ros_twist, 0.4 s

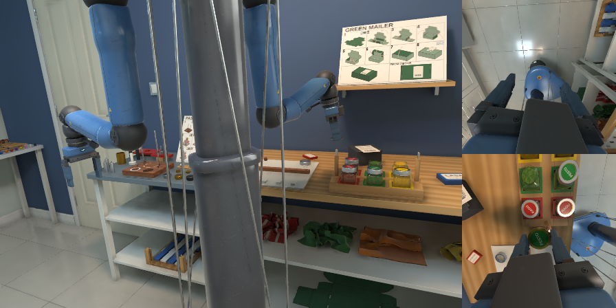R 166 -567 997, -11 -16 -98, -80 60 -1, 46. L 344 376 946, 0 0 -100, 52 -86 0, 94. Base. Camera -854 243 1284, 91 -32 -26, -35 -93 -7

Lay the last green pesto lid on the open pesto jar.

right_twist: {linear: {x: 0.001, y: -0.001, z: 0.001}, angular: {x: 0.01, y: 0.01, z: 0.00}}
right_gripper: {position: 0.042}
left_twist: {linear: {x: 0.001, y: 0.000, z: 0.000}, angular: {x: 0.00, y: 0.00, z: 0.00}}
left_gripper: {position: 0.094}
cmd_vel: {linear: {x: 0.141, y: -0.101}, angular: {z: -0.021}}
